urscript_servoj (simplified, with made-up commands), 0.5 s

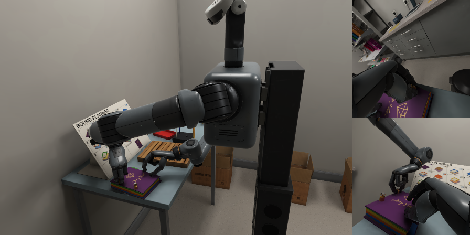R joints 8 43 -74 112 -65 -49 128, 398 28 56, 46 51 -73, 86 -5 51, 19, tips 17 30 123, 25 65 125, 6 65 125, -13 40 66. L joints 72 29 -86 60 -95 105 -2, 504 110 51, 0 -1 -100, 67 -74 1, 6, tips 17 -35 123, 24 -57 124, 6 -58 124, -13 -41 58. Torso joints 732. Base. Camera -22 820 639, 31 -88 -35, -95 -31 -5
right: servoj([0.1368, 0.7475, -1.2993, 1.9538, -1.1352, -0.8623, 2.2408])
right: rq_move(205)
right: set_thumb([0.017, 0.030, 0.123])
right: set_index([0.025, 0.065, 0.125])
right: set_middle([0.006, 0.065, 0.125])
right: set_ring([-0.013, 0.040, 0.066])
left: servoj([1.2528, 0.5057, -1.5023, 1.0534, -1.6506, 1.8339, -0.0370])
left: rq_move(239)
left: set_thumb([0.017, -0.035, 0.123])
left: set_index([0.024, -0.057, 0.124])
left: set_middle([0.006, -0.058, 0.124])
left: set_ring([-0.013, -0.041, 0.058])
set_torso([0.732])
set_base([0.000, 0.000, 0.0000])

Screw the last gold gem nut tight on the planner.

right: servoj([0.1365, 0.7416, -1.3049, 1.9328, -1.1377, -0.8592, 2.2455])
right: rq_move(141)
right: set_thumb([0.009, 0.005, 0.124])
right: set_ring([-0.013, 0.040, 0.067])
left: servoj([1.4099, 0.6433, -1.7068, 1.5362, -2.0155, 1.5964, -0.6328])
left: rq_move(255)
left: set_thumb([0.019, -0.052, 0.117])
left: set_index([0.024, -0.051, 0.122])
left: set_middle([0.006, -0.051, 0.121])
left: set_ring([-0.013, -0.041, 0.057])
set_base([0.000, 0.000, 0.0001])
